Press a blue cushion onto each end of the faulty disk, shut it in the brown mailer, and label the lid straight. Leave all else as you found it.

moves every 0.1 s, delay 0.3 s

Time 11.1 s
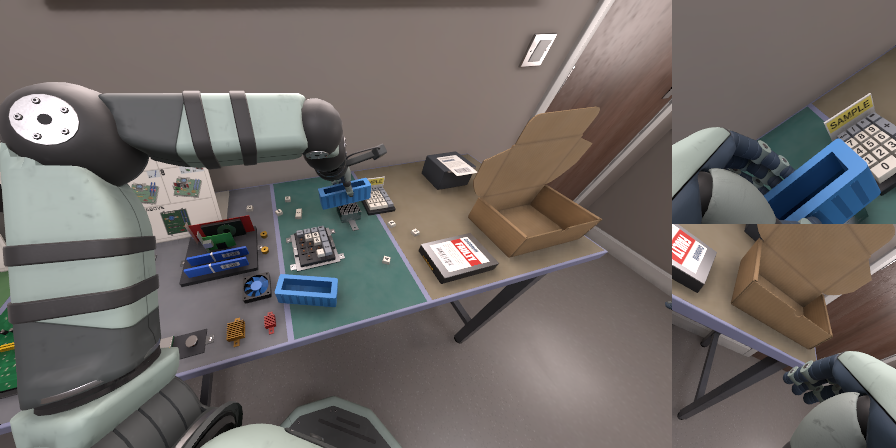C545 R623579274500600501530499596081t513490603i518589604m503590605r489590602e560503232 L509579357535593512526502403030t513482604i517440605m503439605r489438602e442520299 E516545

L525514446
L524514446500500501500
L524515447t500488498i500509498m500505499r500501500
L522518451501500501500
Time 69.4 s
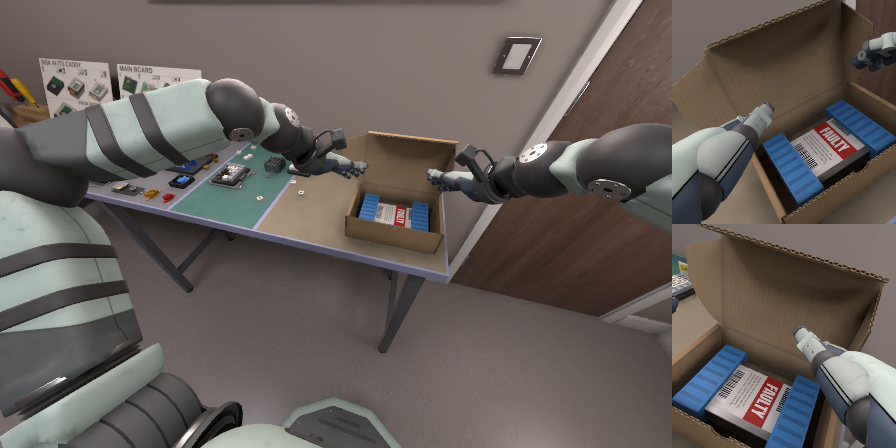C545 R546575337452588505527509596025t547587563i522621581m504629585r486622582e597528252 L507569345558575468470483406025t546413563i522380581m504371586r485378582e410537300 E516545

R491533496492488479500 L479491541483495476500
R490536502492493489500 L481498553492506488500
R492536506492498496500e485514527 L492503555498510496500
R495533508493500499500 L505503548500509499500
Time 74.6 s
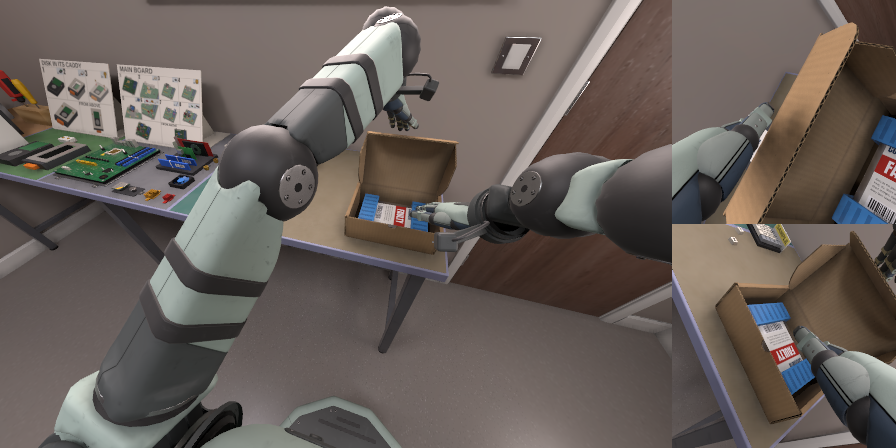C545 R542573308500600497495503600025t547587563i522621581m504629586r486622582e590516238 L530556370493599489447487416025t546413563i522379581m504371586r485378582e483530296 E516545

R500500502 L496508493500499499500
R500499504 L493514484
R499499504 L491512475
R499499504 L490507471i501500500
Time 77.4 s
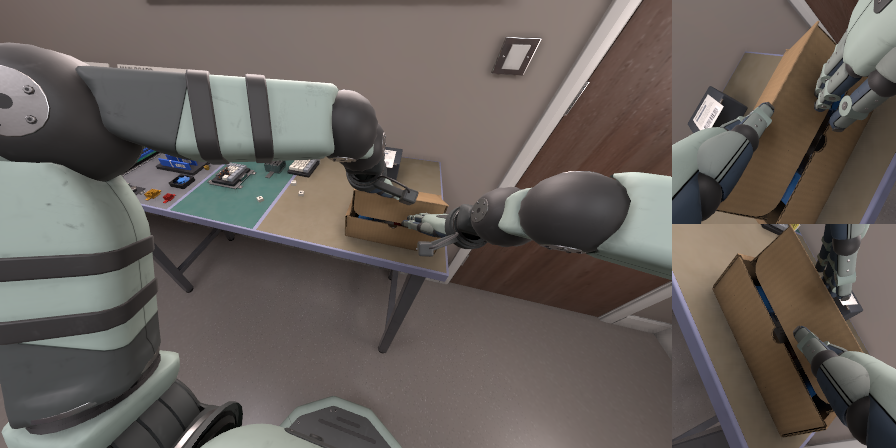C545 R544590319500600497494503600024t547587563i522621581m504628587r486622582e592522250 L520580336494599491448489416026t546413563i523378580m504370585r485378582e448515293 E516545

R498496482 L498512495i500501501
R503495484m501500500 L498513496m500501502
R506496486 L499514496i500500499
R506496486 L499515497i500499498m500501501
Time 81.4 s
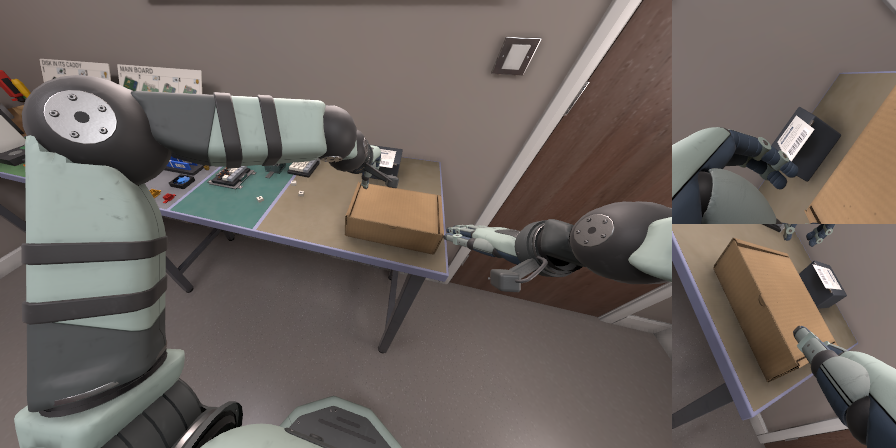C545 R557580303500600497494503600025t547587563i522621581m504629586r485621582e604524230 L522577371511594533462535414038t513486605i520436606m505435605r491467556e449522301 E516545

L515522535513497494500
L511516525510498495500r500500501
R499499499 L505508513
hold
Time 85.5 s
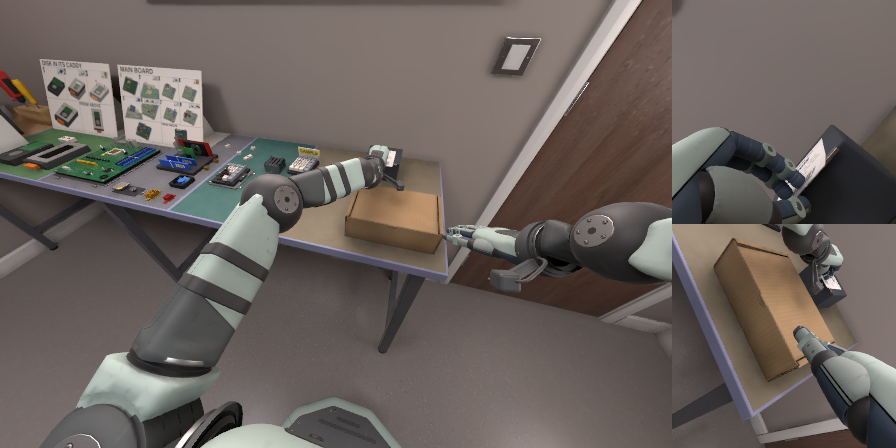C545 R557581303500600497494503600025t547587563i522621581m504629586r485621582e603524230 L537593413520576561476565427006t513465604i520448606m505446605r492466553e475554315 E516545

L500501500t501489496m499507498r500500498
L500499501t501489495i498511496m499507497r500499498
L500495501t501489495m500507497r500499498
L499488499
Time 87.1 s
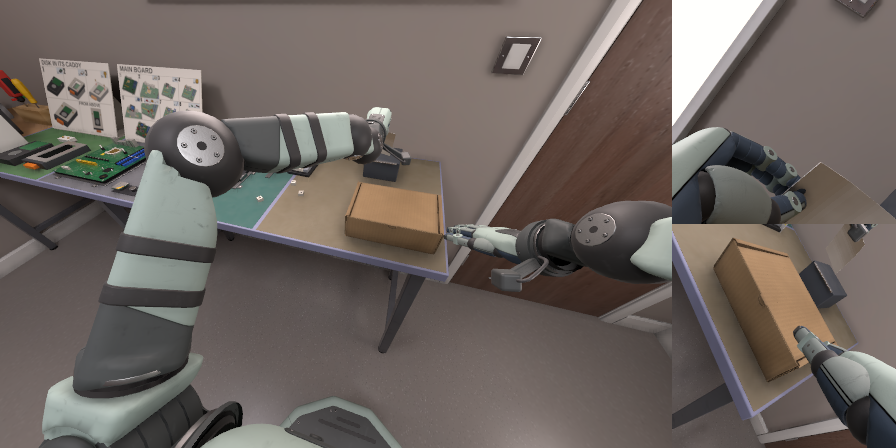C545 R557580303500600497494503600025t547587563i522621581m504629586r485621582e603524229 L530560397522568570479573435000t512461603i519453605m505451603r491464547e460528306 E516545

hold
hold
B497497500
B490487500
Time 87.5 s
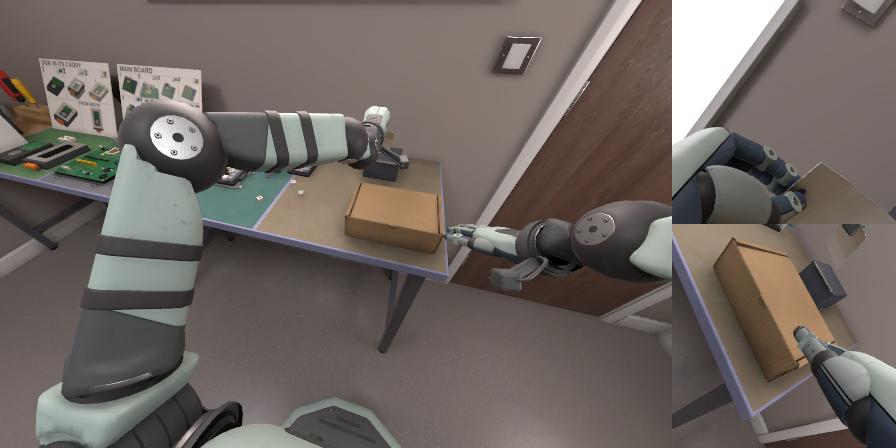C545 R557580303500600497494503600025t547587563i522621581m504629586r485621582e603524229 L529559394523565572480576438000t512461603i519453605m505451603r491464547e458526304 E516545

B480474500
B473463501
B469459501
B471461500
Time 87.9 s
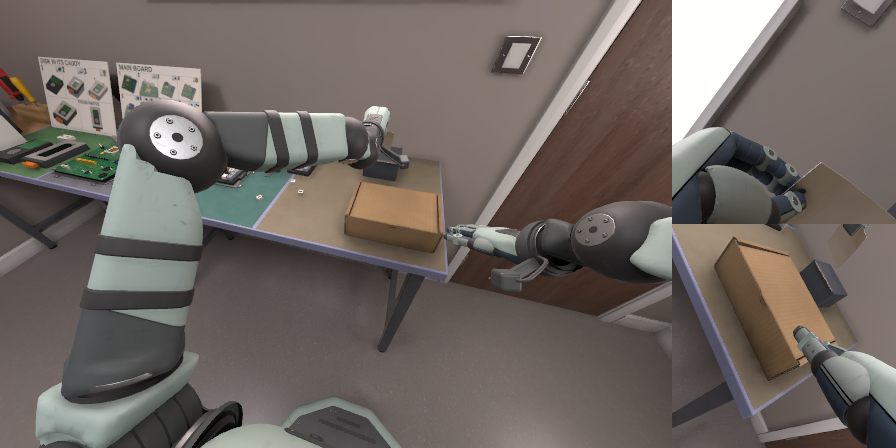C545 R558580302501600496494504600025t547587563i522621581m504629586r485621582e604524228 L529559394523566572480575437000t512461603i519453605m505451603r491464547e459526303 E516545

B477470500
L496502504 B487484500
hold
hold
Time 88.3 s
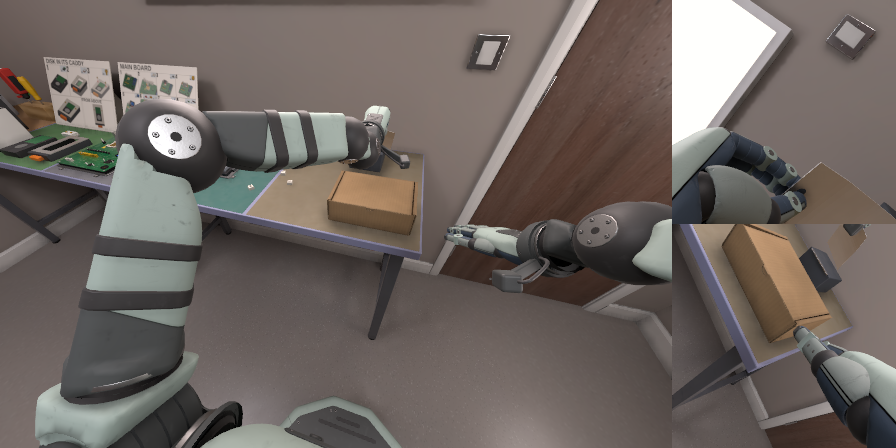C545 R557580303500600497494503600025t547587563i522621581m504629586r485621582e603524230 L529558394523565572480576438000t512461603i519453605m505451603r491464547e457526305 E516545

hold
hold
hold
hold
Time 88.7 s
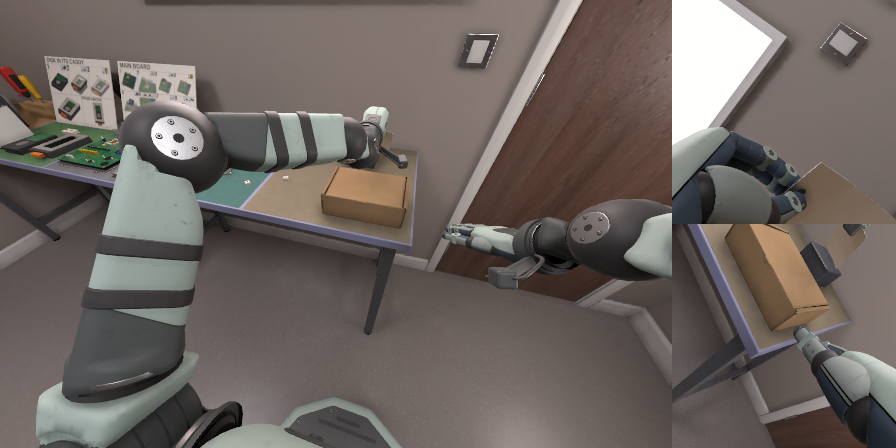C545 R557580303501600496494504600025t547587563i522621581m504629586r485621582e603524230 L528559395523566572480575437000t512461603i519453605m505451603r491464547e458527305 E516545

hold
L497501498501500500500
L494507488504500498500
L489513477508500497500
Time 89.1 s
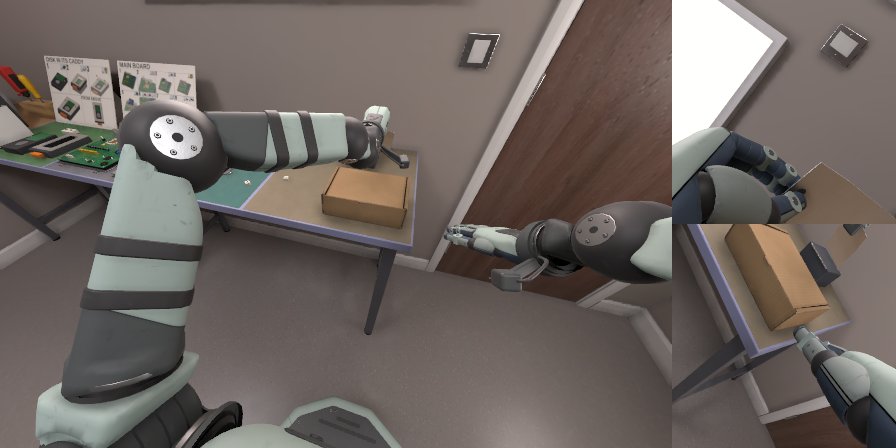C545 R557580303500600497494503600025t547587563i522621581m504629586r485621582e603524230 L529558394523565572480576438000t512461603i519453605m505451603r491464547e458526305 E516545

L485517472510499497500
L486516473510499497500
L492510483
L497504493502500499500
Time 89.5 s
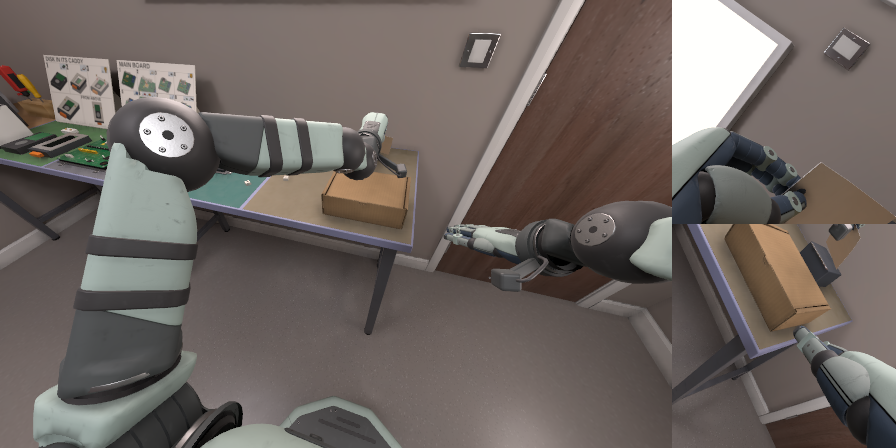C545 R557580303500600497494503600025t547587563i522621581m504629586r485621582e603524229 L527561390524561576482579442000t512461603i519453605m505451603r491464547e455526304 E516545

hold
hold
R502501520502494501500 L498507498499498496500
R505502541503487501500 L498514497497496491500
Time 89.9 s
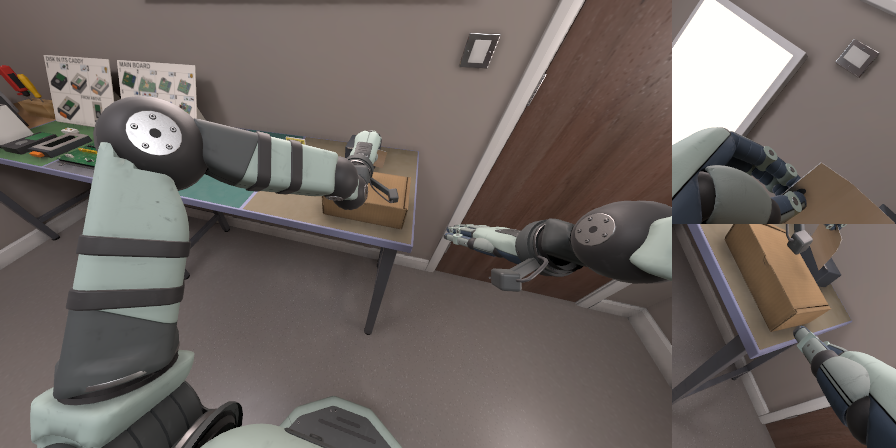C545 R557580303500600497494503600025t547587563i522621581m504629586r485621582e603524229 L523566383525553581484585449000t512461603i519453605m505451603r491464547e453526304 E516545

R508504553504484502500 L499519498497495490500
R508504553504484502500 L499517498498496492500
R508503550505485502500 L498515495499498496500
R507503550505484501500 L498513493
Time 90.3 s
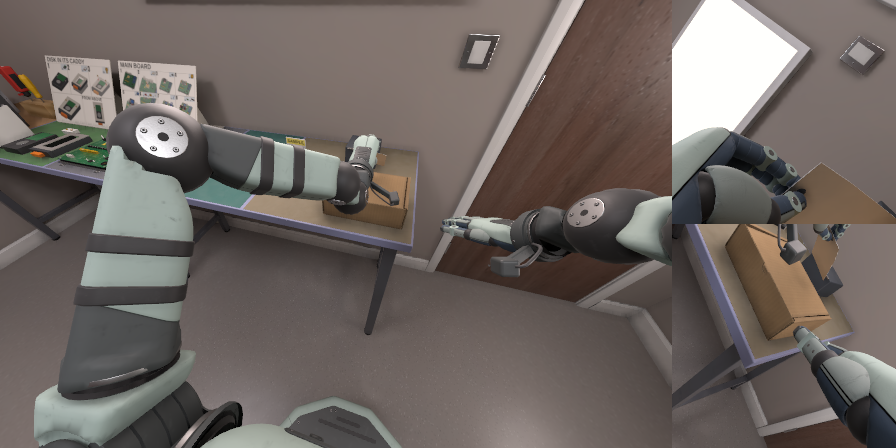C545 R559581311500600498485501599025t547587563i522621581m504629586r485621582e604526234 L523568382526553581491585448000t512461603i519453605m505451603r491464547e454529307 E516545

R507503550505484501500 L497513492
R508504551505484502500 L497513492
R508503551505485502500 L498513493
R508503550504485502500 L498513494
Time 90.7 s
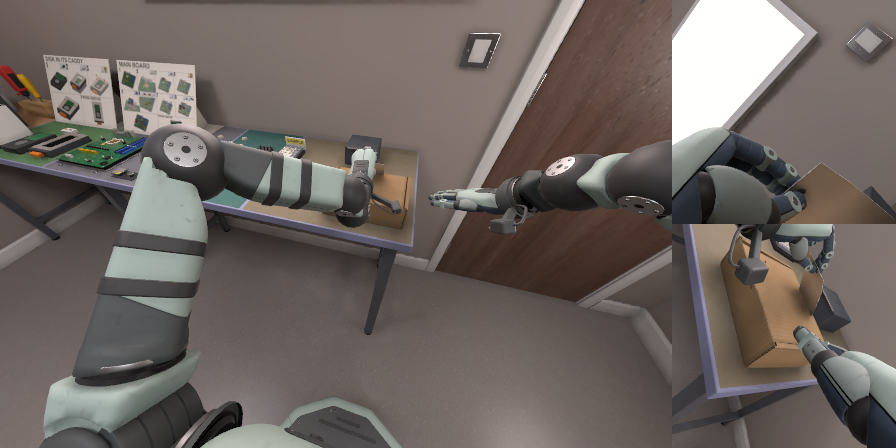C545 R562582333497600503463496593025t547587563i522621581m504629586r485621582e603530246 L523575381527553581499584446000t512461603i519453605m505451603r491464547e454535311 E516545

R507502548504486502500 L498512494t500492497i499507497m499505498
R507503545504487502500 L498512494
R504501532504490501500 L498508495
hold
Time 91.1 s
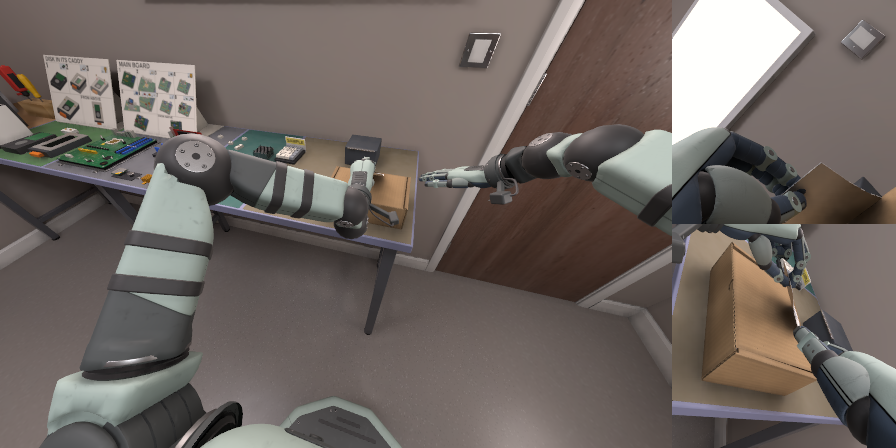C545 R566584357492599507441489580025t547587563i522621581m504629586r485621582e592538266 L522582378527553581499584446000t512461603i519453605m505451603r491464547e454540314 E516545

hold
R501497498 L500498497
hold
hold
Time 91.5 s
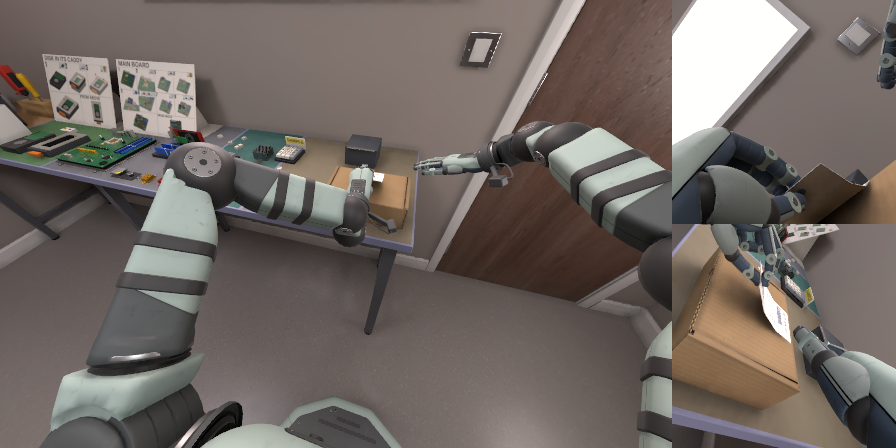C545 R567585368490599510432486572025t547587563i522621581m504629586r485621582e586543274 L521585376527553581499584446000t512461603i519454604m505451603r491464547e454542314 E516545

R499500499
hold
hold
L501499497
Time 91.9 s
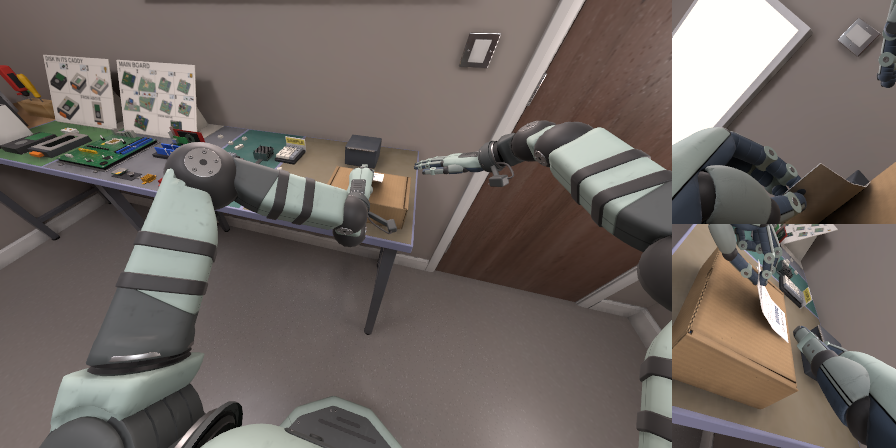C545 R567585368490599510433486572025t547587563i522621581m504629586r485621582e586543275 L522585377527553581499584446000t512461603i519454604m505451603r491464547e454542315 E516545

hold
hold
R497500499500500499500
R487503502499500498500
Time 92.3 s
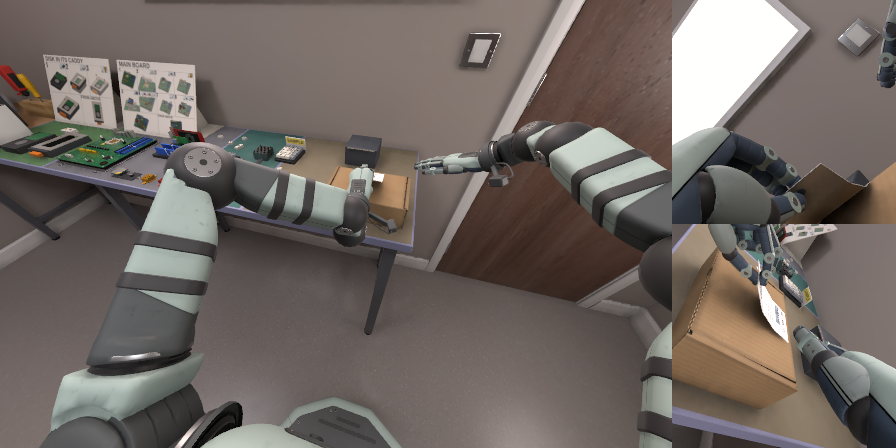C545 R567585368490599510433486572025t547587563i522621581m504629586r485621582e586543275 L522584377527553581499584446000t512461603i519454604m505451603r491464547e454542315 E516545

R475505506497500497500
R469507509496500497500
R468507510497500497500
R470508509497500497500
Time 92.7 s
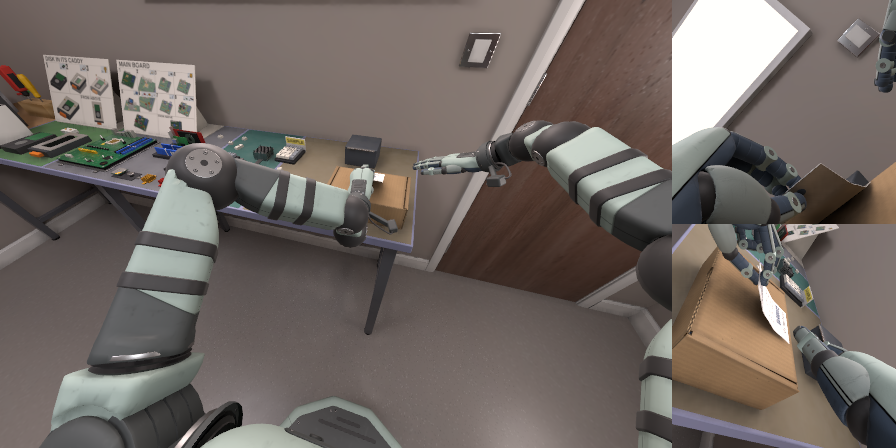C545 R564586369492599509432487573025t547587563i522621581m504629586r485621582e582543277 L522584376527553581499584446000t512461603i519454604m505451603r491464547e454542315 E516545

R471509508497500497500
R472513507
R475517505
R485516502500500499500
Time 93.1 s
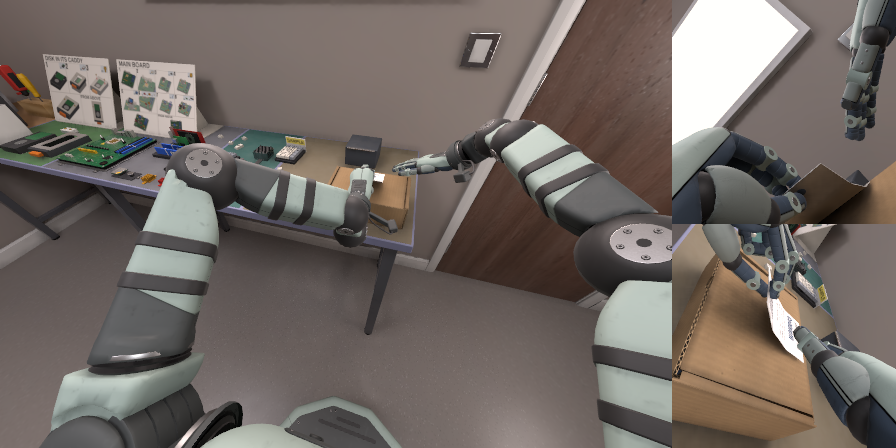C545 R553589373495600504432494573025t547587563i522621581m504629586r485621582e573545282 L522585376527553581499584446000t512461603i519454604m505451603r491464547e455542315 E516545

R494514500
R499512499
R499511498
R499508498
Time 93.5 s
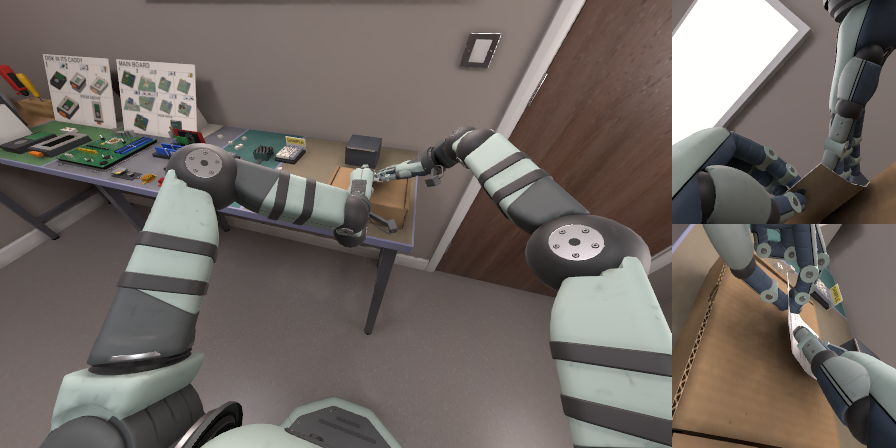C545 R544595375497600502432497573025t547587563i522621581m504629586r485621582e566549285 L522585376527553581499584446000t512461603i519454604m505451603r491464547e455542315 E516545

Ri500501499
Rm500497503
R500504497m500497504
Ri501499501m500496505
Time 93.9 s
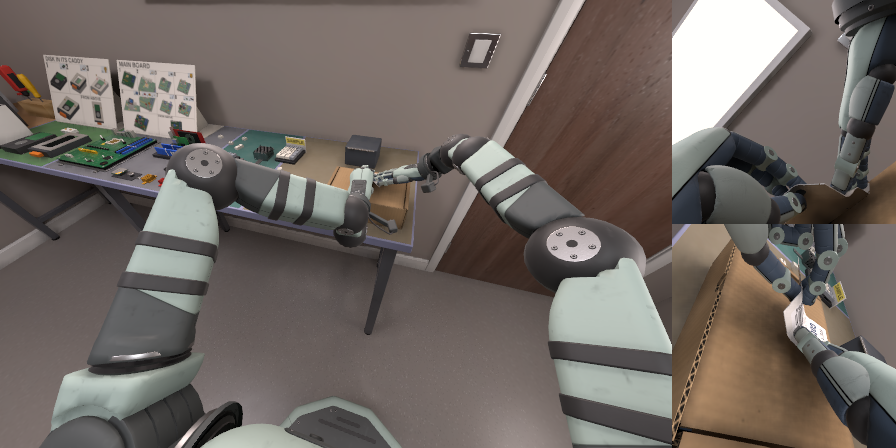C545 R543598376497600504432495573027t547587563i522622580m504631583r485622582e567550286 L522585377527553581499584446000t512462603i519454604m505451603r491464547e455542315 E516545

hold
Ri501499500 Lt501493498i499505498m500503499
Ri500499501m499495506 Lt500498499i500502499m500501499
Ri500497502 Lt500501500i500499500m500499500
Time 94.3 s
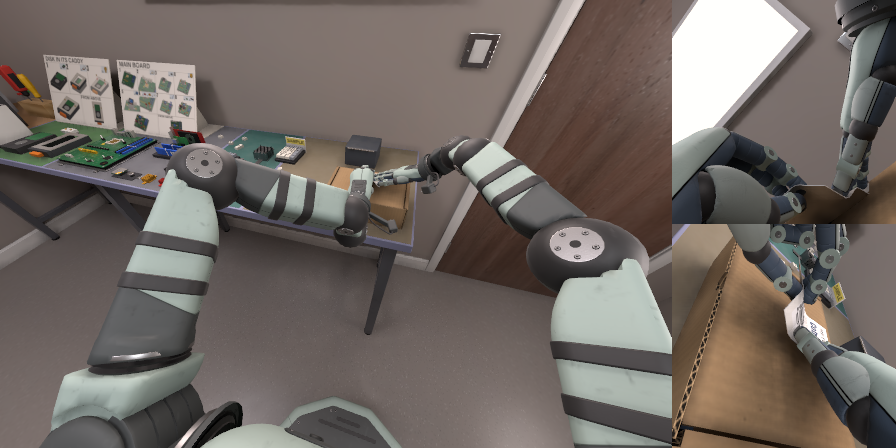C545 R543598376497600504432494573027t547587563i522622580m504631583r485622581e567550286 L522585377527553581499584446000t512462603i519454604m505451603r491464547e455542315 E516545

Ri500498502m499494506
Ri500498502m499494507 Lt500501500i500499500m500499500
Ri500497503m499493507 Lt500501500i500499500m500499500
Ri501498502r500499501 Lt500503500i500497500m500497500
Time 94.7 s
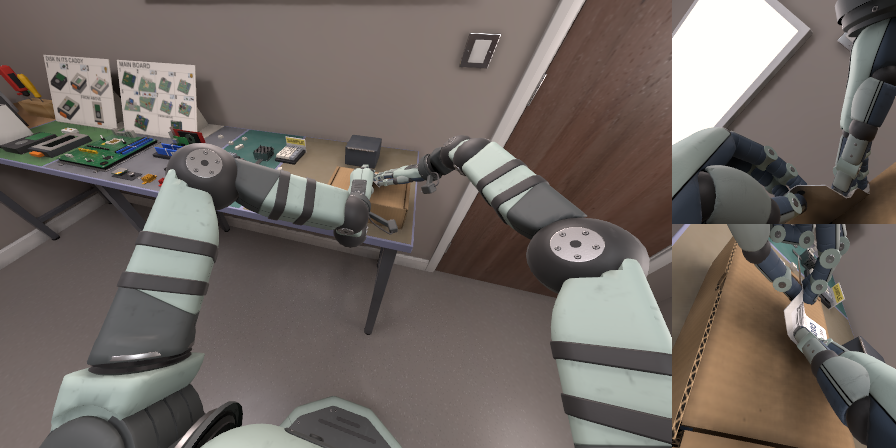C545 R543598376497600505432494573026t547587563i522621580m504631583r485622581e568550286 L522584377527553581499584446000t512463603i519454604m505451603r491464547e455542315 E516545

Ri501498502m499493508 Lt500511500i500492501m500492501r500501502
Lt501515500i500492501m500492501r500501504
Lt501515500r500501504
Rm500492508 Lt502512500m501498501r500501505
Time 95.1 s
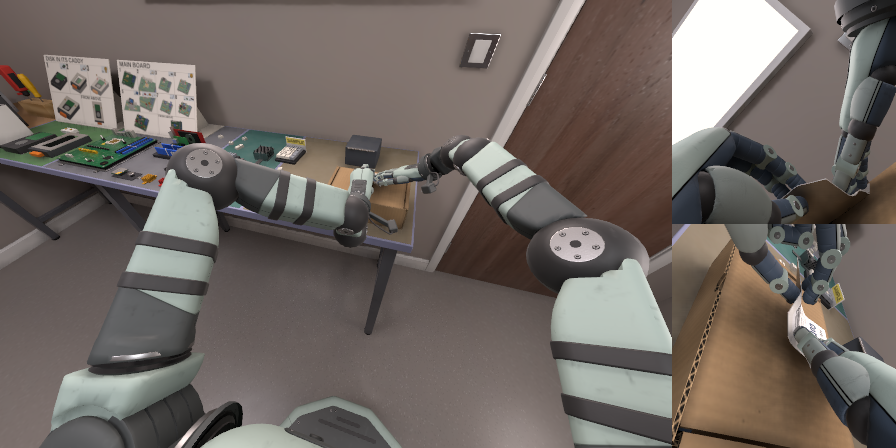C545 R543598377497600505432494573025t547587563i522620581m504630584r485622582e568550286 L522584377527553581499584446004t512466604i519451604m505448604r491464547e455542315 E516545

Lm501501501r500501504
Rr499499501 Lt503504500r500501504
Rm499492508 Lt501501500m500502500
Ri500500501m499492509 L499499498t501499501
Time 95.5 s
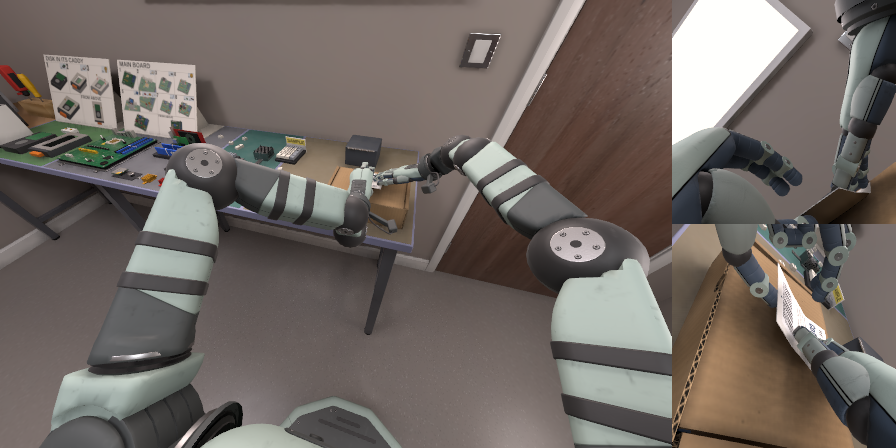C545 R543598377497600505432494573025t547587563i523619582m504630584r485621582e568550286 L522585377527553581499584446026t511481604i519444605m505441605r492465552e455542315 E516545

L498499493t500497501
Ri500499502 L496498488t500496501
Ri500500501 L493498485499500500500t499496500
Ri500501499r501500500 L491497484498500500500t499496500e481522509
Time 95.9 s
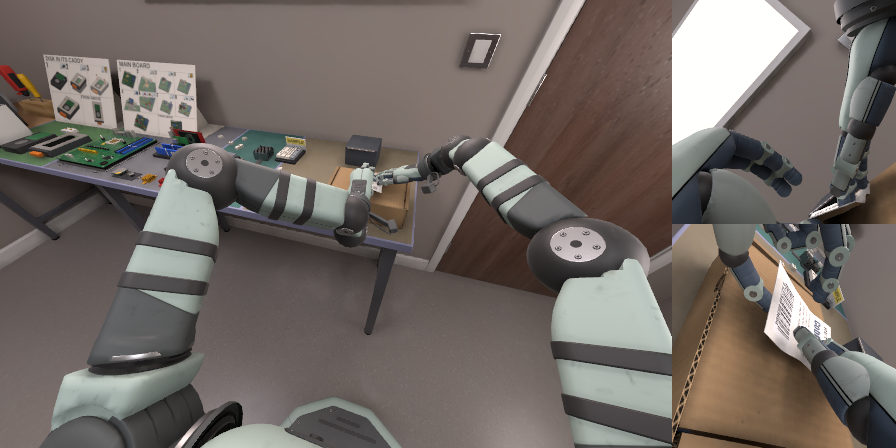C545 R543598377496600505432494573025t547587563i523620582m504630585r485621582e568550286 L522584376527553581499584446028t514484604i519444605m505443605r492466555e454543316 E516545

L488496485497500501500e476529510
Ri500502498r501501500 L484495487496500501500e475526507
Ri500501498m498492508 L481492494495502502500e471487493
L479489502494504503500e466452477
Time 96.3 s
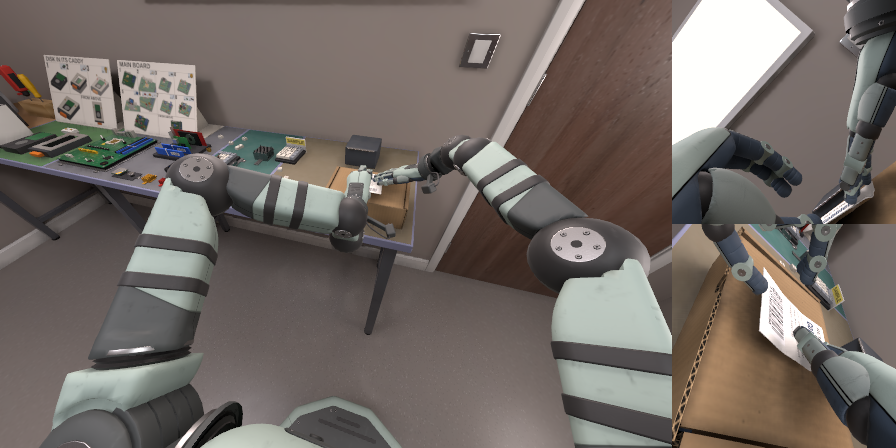C545 R543598377496600505432494573025t547587563i523620582m504630585r485621582e568550286 L519584372527554580499583445024t513480605i519444605m505443605r492466556e449549318 E516545

Ri500502497r500500499 L476485506494505503500e461448469
Ri500501498m498491508r500501498 L475486506493506502500e458466470
Ri500502497r500500499 L475486507493507502500
Rm498491509 L476485507493507502500
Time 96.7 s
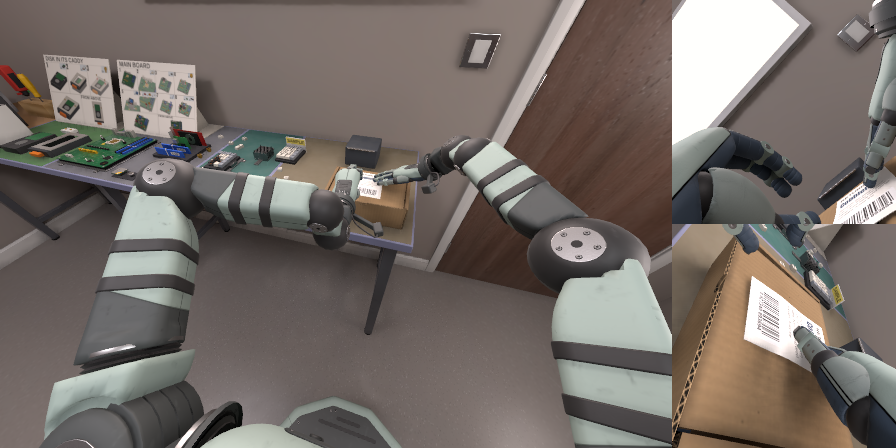C545 R543598377496600505432494573024t547587563i523619583m504629585r485622582e568550286 L512581370527560575495579439022t513478605i519444605m505443605r492466556e437546316 E516545

R495506499498501500500m498490509r500499501 L475484515493508502500
R487508502500501501500i500502496 L474483526495509502500
R480510504501500502500i500500499m499490509 L471483535496510502500
R477512504501500501500m500492508 L470484537496510503500
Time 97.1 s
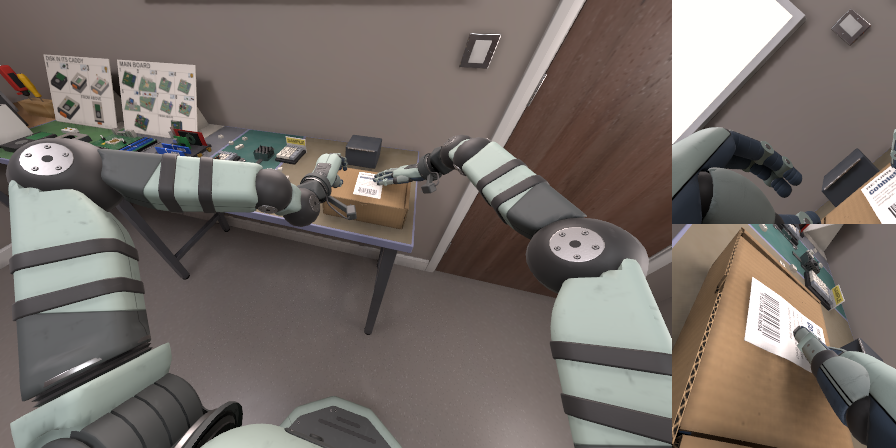C545 R543598377496600505432494573024t547587563i522619583m504629585r485622581e568550286 L502576373531568567486573433022t513478605i519444605m505443605r492466556e420536305 E516545

R476512504500500501500 L470484537496510503500
R476512503500500501500 L472483535496510502500
R480512494499499501500i501502497 L480488525497507501500
R484511481i501503497m503492508 L491495511
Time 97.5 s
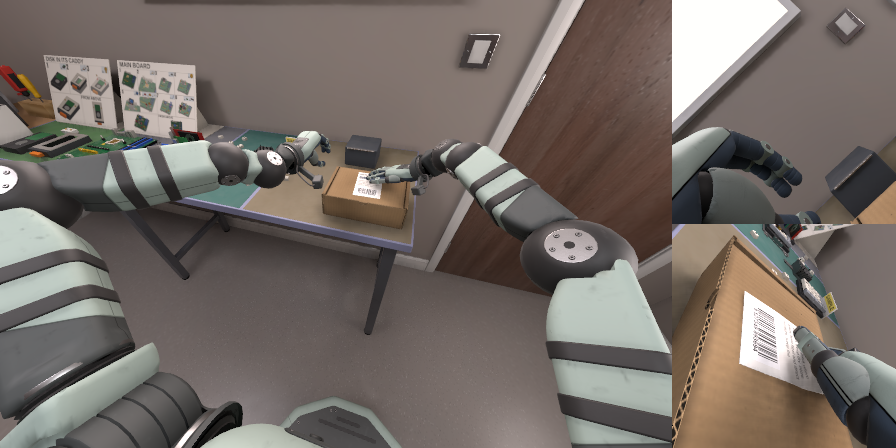C545 R537599379492599510433487573022t547587563i522618585m500626587r485621582e567552287 L490569385537573557475567430022t513478605i519444605m505443605r492466556e408540301 E516545

R493509472i501503496m504493508
R502507471m506492509
R513506477i501502497m506491510e519495492 L501499498500500500500
R523506483i501502497m506491510r500500501e519500493
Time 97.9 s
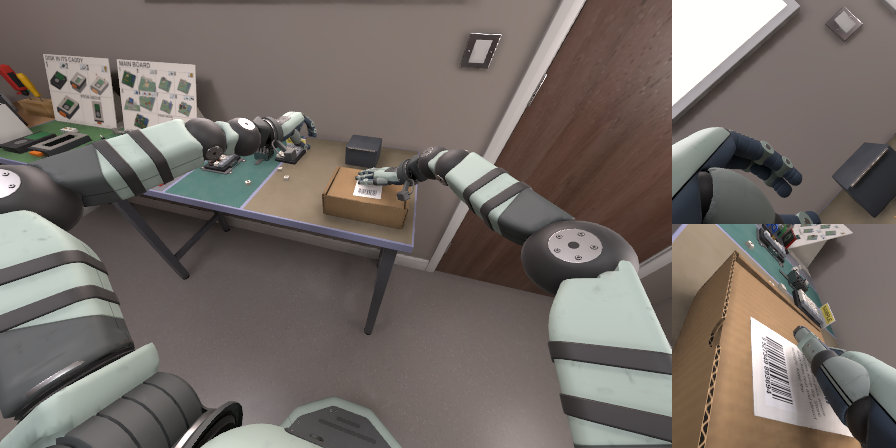C545 R529600378489598514434482573024t547587563i522619583m497629585r485621582e569551286 L482564396541576550466564431022t513478605i519444605m505443605r492466556e408541300 E516545

R529506488i501502496m506491510
R531506489i501502496m503491510r500499502
R527506486i500501496m501491509r500499500
R522506481m500490511r500499502
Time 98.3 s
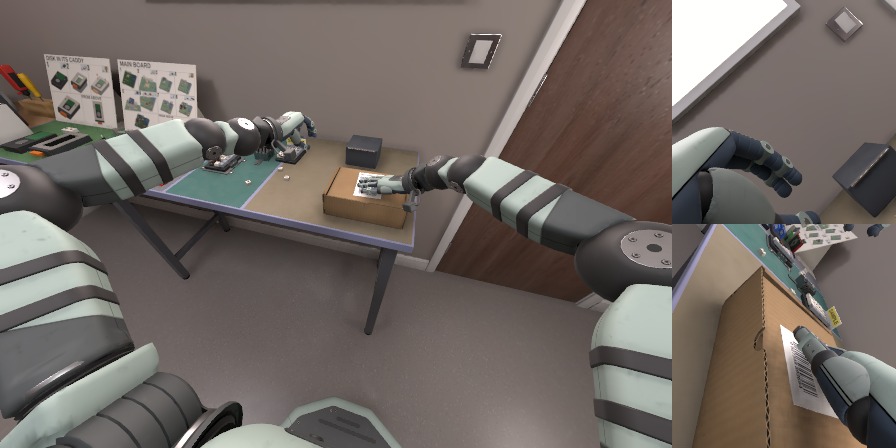C545 R532601370489599513433483572026t547587563i523621582m504631584r485623581e579547281 L482564395541576550467564431022t513478605i519444605m505443605r492466556e408542301 E516545

R511506476i500500499m500491510
R500506474i499498503m499491510
R487506481i499498503m499489511r500499501
R478506492i500499502m498489511
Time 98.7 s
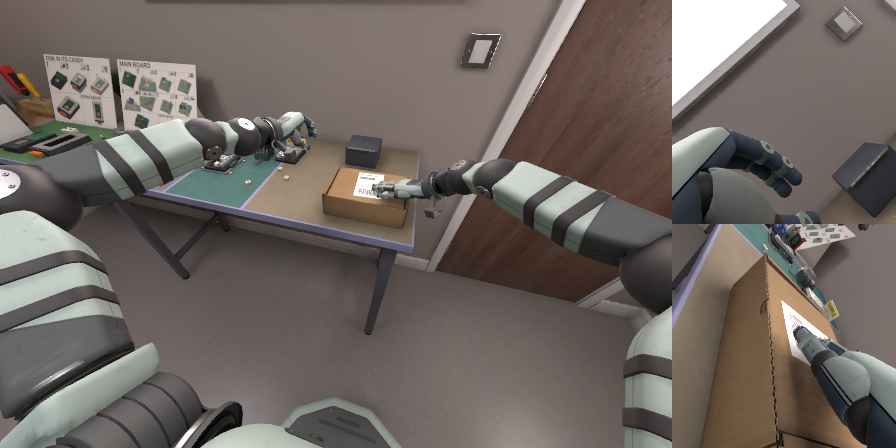C545 R542601365489599513433483572026t547587563i523621579m509631583r485623581e587546276 L482564395541576550466564431022t513478605i519444605m505443605r492466556e408542301 E516545

R472506500
R471507504m501489510r500499500
R472507506r500499501
R472506506
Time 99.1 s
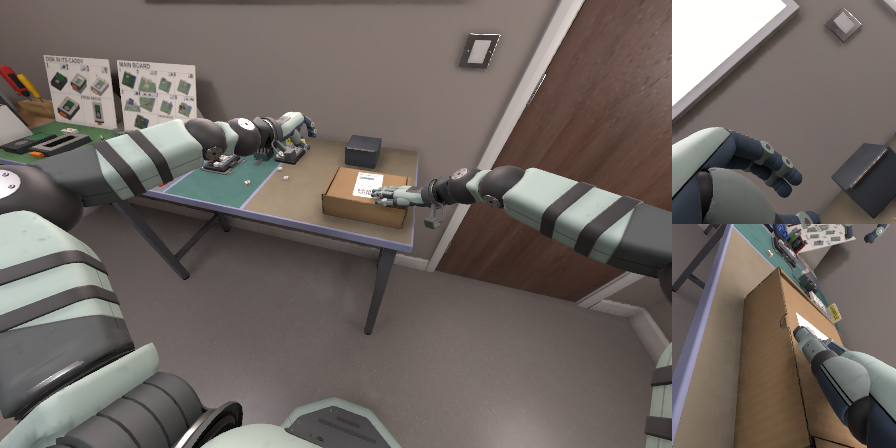C545 R538601360489598513434483573025t547587563i522620581m503630585r485622581e589544273 L482564396541576550466564431022t513478605i519444605m505443605r492466556e407542301 E516545

R484492499496502497500m503489510
R500473490496507497500m503489510
R516461480496512497500m503490509e507474480
R528458472497517498500m500501499r500500499
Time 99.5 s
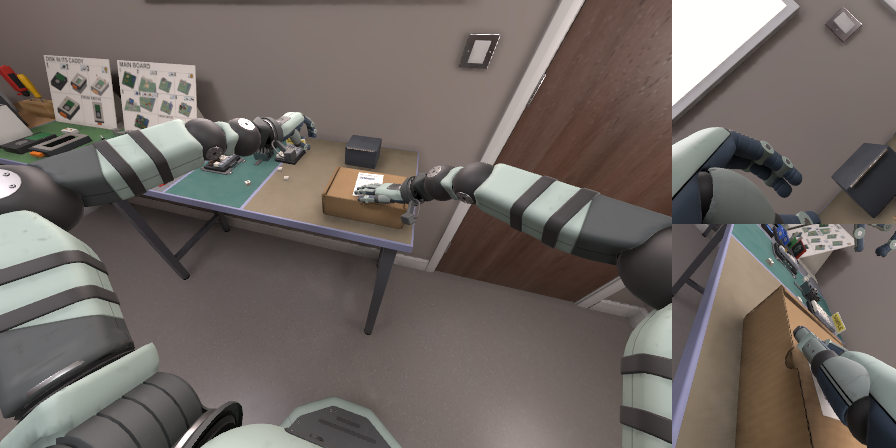C545 R525601363489598513434483573024t547587563i523621581m502628586r485621582e581543278 L482564396541576550466564431022t513478605i519444605m505443605r492466556e407542301 E516545

R537464470496522498500m499508493
R541468473496524498500m499509493
R542471476496525498500m499506495r500501500
R544473478496526498500m500503496r500500501
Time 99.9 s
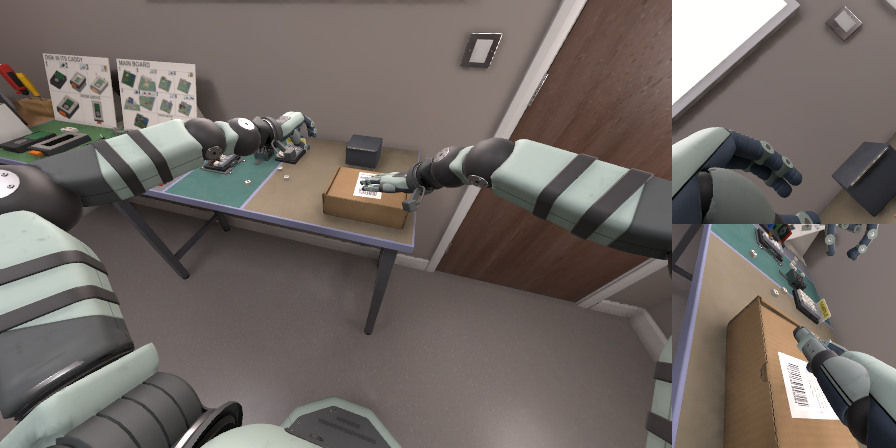C545 R531588355493599510446488583019t547587563i523621581m505618595r485621582e585534270 L482564395541576550467564431022t513478605i519444605m505443605r492466556e408541300 E516545

R532481484497519499500m500502498r500500501
R515491492498509500500
hold
Rm500500499r500501498
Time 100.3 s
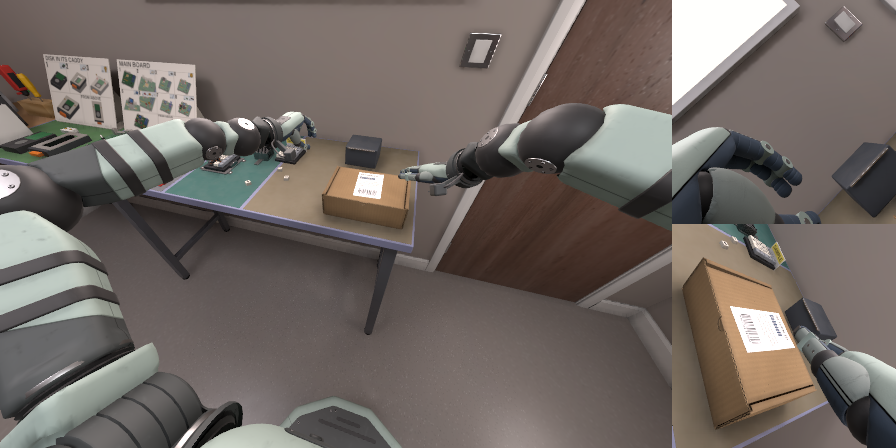C545 R549576345498600507479493597024t547587563i523621581m504627587r485622582e589525257 L482564395541576550466564431022t513478605i519444605m505443605r492466556e408542300 E516545

Rm500501498
R500499498
Rm500501498r500501499
R501499497 L502499499
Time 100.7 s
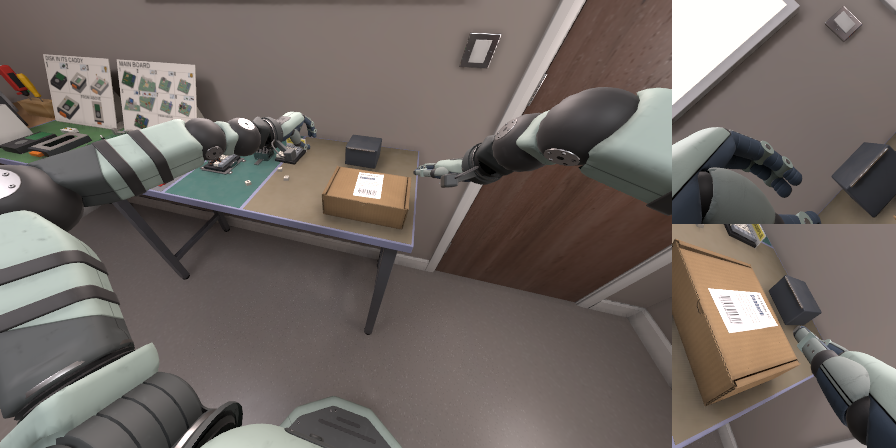C545 R553574343499600505487495599025t547587563i523621581m504629586r485622582e589523255 L482564395541576550466564431022t513478605i519444605m505443605r492466556e408541300 E516545

hold
Rr500502498
R501499499
hold
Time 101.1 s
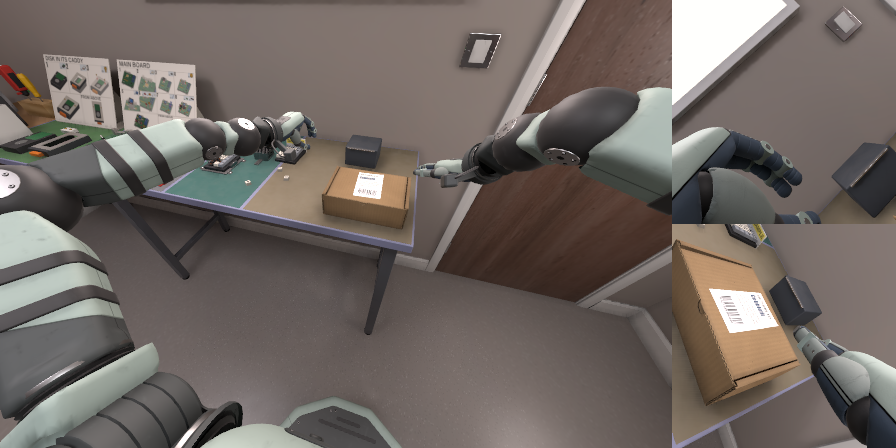C545 R553574343499600505486495599024t547587563i523621581m504627588r485622582e589523255 L482564395541576550467564431022t513478605i519444605m505443605r492466556e408541301 E516545

hold
hold
hold
hold
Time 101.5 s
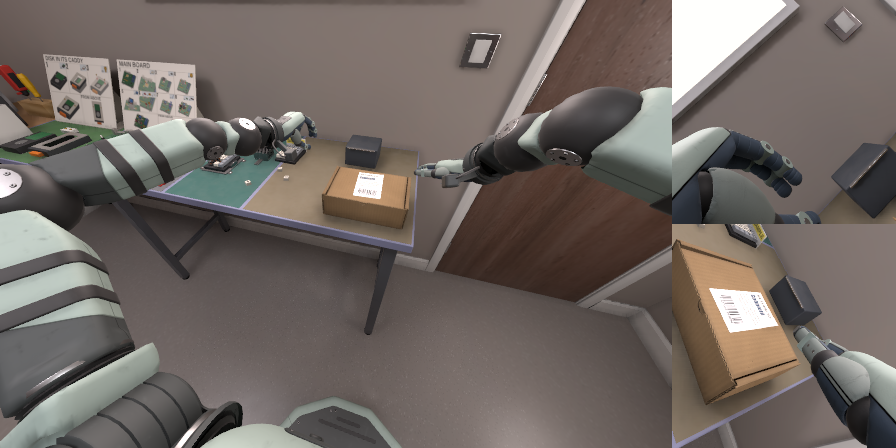C545 R553574343499600505486495599024t547587563i523621581m504627589r485622581e589523255 L482564396541576550466564431022t513478605i519444605m505443605r492466556e408541301 E516545

hold
hold
hold
hold
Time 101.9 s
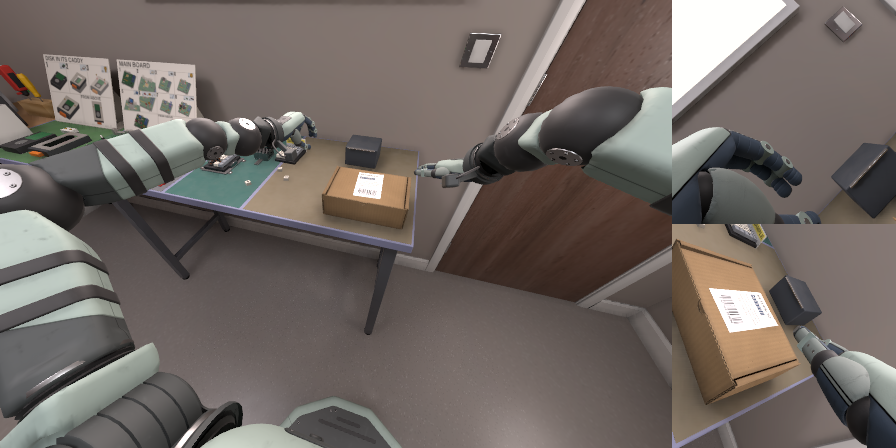C545 R553574343499600505486495599024t547587563i523621581m504627589r485622581e589523255 L482564396541576550466564431022t513478605i519444605m505443605r492466556e408541301 E516545

done
